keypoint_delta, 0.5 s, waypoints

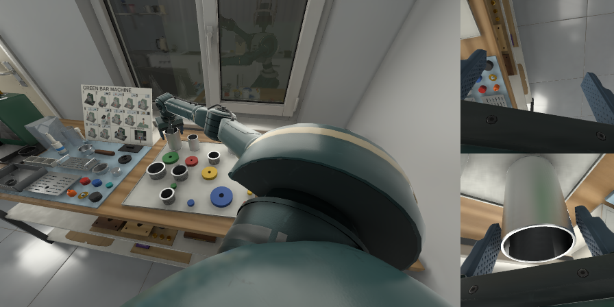R -297 431 665, -20 93 32, -85 0 -52, 83. L -405 166 114, 0 100 0, -50 0 -87, 110. Base. Head -60 40. Camera 517, 0 64 77, 100 0 0

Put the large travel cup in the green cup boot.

R500500501479500486523500514 L500500500 B500500500
